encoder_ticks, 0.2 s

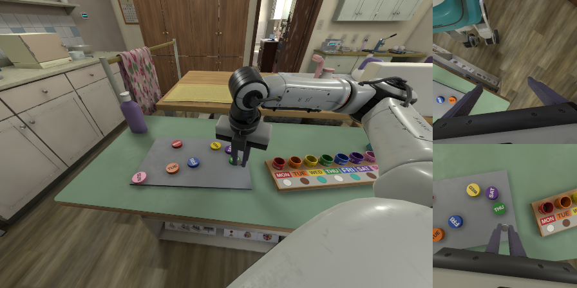R joints 96 61 -84 129 -92 103 119, 379 -278 1017, 14 -17 -97, -79 -61 -1, 19. L joints 130 55 -96 104 120 -110 53, 380 269 1183, 0 0 -100, 0 100 0, 128. Torso joints 384. Head -32 40. Camera 143 -44 1362, 65 -40 -64, -52 -85 0
3142,2745,1096,3517,1003,3223,3401,19,3526,2673,956,3235,3412,800,2657,128,384,1690,2503

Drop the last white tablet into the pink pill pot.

3137,2862,1109,3547,1007,3233,3357,18,3527,2673,956,3235,3411,799,2657,128,384,1691,2505
